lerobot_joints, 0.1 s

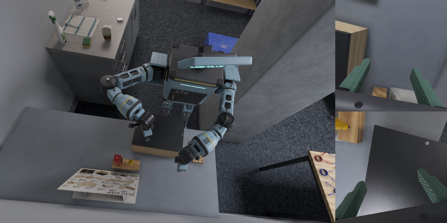R joints 111 56 -95 116 95 -90 124, 413 -263 1057, -1 0 -100, -90 -43 1, 90. L joints 107 -5 -99 46 -82 86 -40, 576 -18 1025, 2 2 -100, 100 -1 2, 70. Torso joints 495. Base. Camera 793 -236 2058, -49 9 -87, -9 98 15
{"right_j1.pos": 111.1, "right_j2.pos": 56.1, "right_j3.pos": -94.8, "right_j4.pos": 115.7, "right_j5.pos": 95.2, "right_j6.pos": -90.1, "right_j7.pos": 124.1, "right_grip.pos": 82, "left_j1.pos": 106.6, "left_j2.pos": -4.7, "left_j3.pos": -99.4, "left_j4.pos": 46.0, "left_j5.pos": -82.2, "left_j6.pos": 85.6, "left_j7.pos": -40.5, "left_grip.pos": 64, "t1.pos": 494.9, "forward.pos": 0.0, "left.pos": 0.0, "turn_left.pos": 0.0}

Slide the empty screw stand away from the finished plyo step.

{"right_j1.pos": 111.2, "right_j2.pos": 56.1, "right_j3.pos": -94.8, "right_j4.pos": 115.8, "right_j5.pos": 95.2, "right_j6.pos": -90.1, "right_j7.pos": 124.1, "right_grip.pos": 82, "left_j1.pos": 107.4, "left_j2.pos": 3.0, "left_j3.pos": -100.6, "left_j4.pos": 60.3, "left_j5.pos": -84.2, "left_j6.pos": 83.8, "left_j7.pos": -40.5, "left_grip.pos": 96, "t1.pos": 494.9, "forward.pos": 0.0, "left.pos": 0.0, "turn_left.pos": 0.0}
